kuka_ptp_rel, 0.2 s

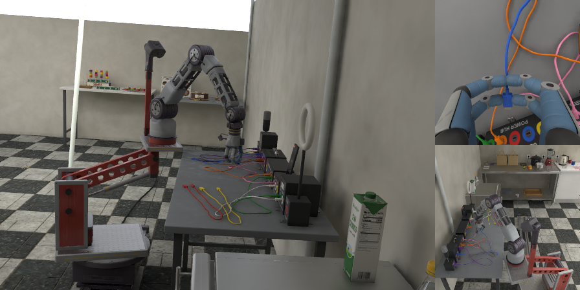R joints 60 37 105 2 37 -109, 574 -478 866, 3 -1 -100, 68 73 1, 0, tips 18 -6 129, 18 4 130, -18 14 129, -18 -14 130. Torso joints 389. Base. Camera -116 -2477 1420, 28 94 -21, 96 -27 7

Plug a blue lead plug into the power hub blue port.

PTP_REL {A1 -1.52, A2 4.32, A3 -8.13, A4 0.02, A5 3.85, A6 -11.08}
GRIP(0.2)
